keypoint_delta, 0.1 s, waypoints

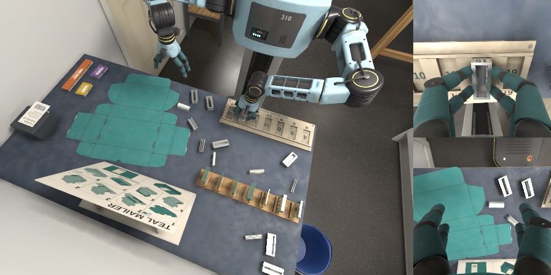R -133 629 628, 0 100 0, 94 0 -35, 112, tips 19 -66 131, 19 66 131, -19 66 131, -19 -66 131. L 186 784 500, -4 100 6, -93 -6 36, 24, tips 19 19 130, 19 -21 130, -19 -20 130, -19 20 130. Base. Camera 830, 2 90 43, 100 -2 0

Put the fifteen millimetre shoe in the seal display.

R500500500499500501499500501i500500500m500500500r500500500 L492509508526504479499497489t500483493i500528487m500528487r500473488 B500500500
